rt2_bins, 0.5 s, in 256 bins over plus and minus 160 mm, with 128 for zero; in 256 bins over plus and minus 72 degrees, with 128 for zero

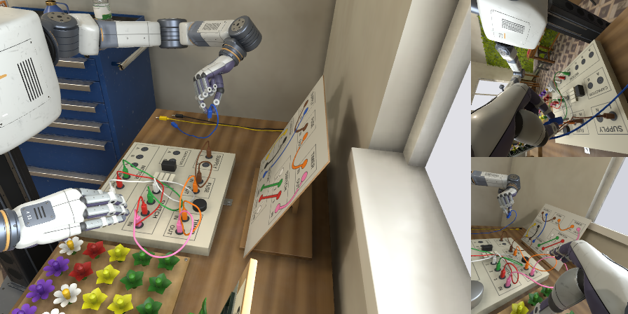R 463 -207 187, 4 56 -82, 67 60 44, 96, tips 15 -12 123, 21 106 124, 4 106 125, -13 107 122, -28 104 102. L 510 228 196, 24 -50 -83, 83 55 -9, 0, tips 16 -37 124, 16 -57 125, 7 -45 62, -11 -43 56, -22 -42 51. Base. Camera 850 -546 661, -26 76 -60, 94 34 2

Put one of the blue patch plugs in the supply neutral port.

0 128 128 128 128 128 128 0 128 128 128 128 128 128 128 128 128 128 128 128 128 128 128 124 110 78 112 110 111 255 126 141 135 125 116 135 128 128 128 128 128 128 128 128 128 128 128 128
